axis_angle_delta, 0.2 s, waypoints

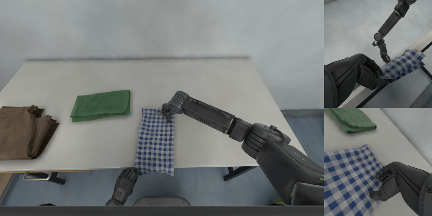R 517 -22 819, -22 2 -98, 93 31 -20, 36, tips 12 15 104, 18 63 105, 3 64 105, -11 64 102, -24 66 92. L 252 103 805, 69 -33 -64, -61 20 -77, 14, tips 12 -26 105, 18 -52 105, 3 -52 105, -11 -52 102, -24 -54 92. Base. Head 0 54. Camera 125 1 1454, 58 0 -81, 0 -100 0

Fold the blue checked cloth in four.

right position: 0.0 0.0 -0.1; rotation: 0.04 0.99 -0.12 0.1; gripper: 3.7; thumb: 0.0 0.1 0.0; index: 0.0 0.0 0.0; middle: 0.0 0.3 0.1; little: 0.0 0.0 0.0
left position: 0.2 0.0 -0.2; gripper: 1.9; thumb: 0.0 0.3 0.0; index: 0.0 -0.3 0.0; middle: 0.0 -0.4 0.0; ring: 0.0 -0.5 0.0; little: 0.0 -0.4 0.0
base: 0.0 0.0 0.0
